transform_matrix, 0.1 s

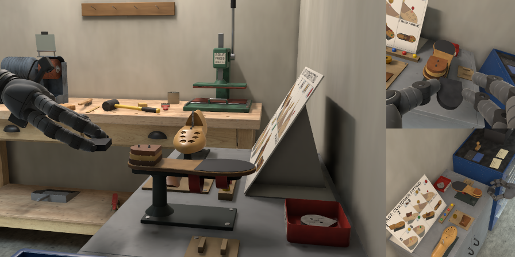R 712 -116 161, 88 -19 -44, -11 -97 20, 43, tips 0 -28 174, 15 44 178, -15 30 179. Base. Camera 867 -843 316, 3 98 -19, 100 -3 1
matrix: 0.465 -0.112 0.878 0.712 0.123 -0.974 -0.190 -0.116 0.877 0.196 -0.439 0.161; gripper: 0.043; thumb: 0.000 -0.028 0.174; index: 0.015 0.044 0.178; middle: -0.015 0.030 0.179
base: 0.000 0.000 0.000

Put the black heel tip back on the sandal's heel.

matrix: 0.468 -0.129 0.874 0.714 0.122 -0.970 -0.209 -0.079 0.875 0.204 -0.438 0.176; gripper: 0.027; thumb: 0.000 -0.020 0.171; middle: -0.015 0.014 0.175
